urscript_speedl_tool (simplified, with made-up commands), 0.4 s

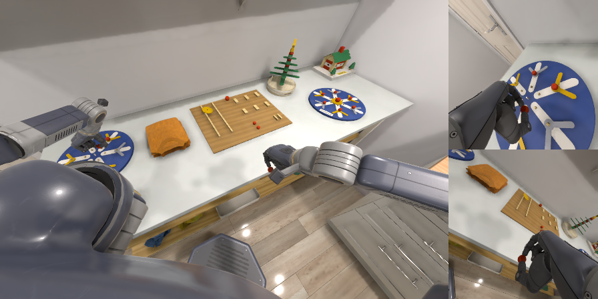R 160 450 251, 0 100 0, -34 0 94, 5, tips 18 32 107, 18 60 108, 6 46 63, -10 43 56, -22 42 51. L -541 515 394, 1 100 0, 100 -1 2, 5, tips 18 -32 107, 18 -59 108, 7 -45 63, -10 -43 56, -22 -42 51. Base. Head 20 53. Camera 583, 0 80 60, 100 0 0

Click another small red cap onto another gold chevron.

right: speedl(in_tool([0.000, 0.000, 0.000, 0.00, 0.00, 0.00]), a=5)
right: rq_move(255)
right: set_thumb([0.000, 0.000, 0.000])
right: set_index([0.000, 0.000, 0.000])
right: set_middle([0.000, 0.000, 0.000])
right: set_ring([0.000, 0.000, 0.000])
right: set_little([0.000, 0.000, 0.000])
left: speedl(in_tool([-0.044, -0.228, 0.048, 0.00, -0.01, -0.39]), a=5)
left: rq_move(255)
left: set_thumb([0.000, 0.000, 0.000])
left: set_index([0.000, 0.000, 0.000])
left: set_middle([0.000, 0.000, 0.000])
left: set_ring([0.000, 0.000, 0.000])
left: set_little([0.000, 0.000, 0.000])
set_base([0.000, 0.000, 0.000])
set_head([0.00, 0.00])
